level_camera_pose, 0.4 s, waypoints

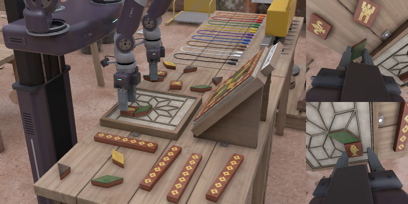R -103 640 1252, -1 100 0, -39 0 -92, 54. L -15 652 1514, 0 100 1, 8 1 -100, 33. Base. Camera 711, -1 45 89, 100 3 0
R474660563499600500461500408054 L496663628500600501508501400033 B500500500

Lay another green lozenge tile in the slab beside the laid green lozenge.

R468661542499600501462501407047 L501658591501600500480500402023
